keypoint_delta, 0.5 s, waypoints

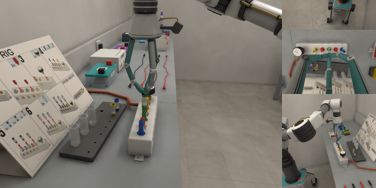R 12 236 555, 1 100 0, -60 0 -80, 0, tips 0 -7 200, 6 4 200, -5 3 200. Camera 393, 0 41 91, 100 -1 0

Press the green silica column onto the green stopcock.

R500510500498501496503501503t500507498i492495497m508495497
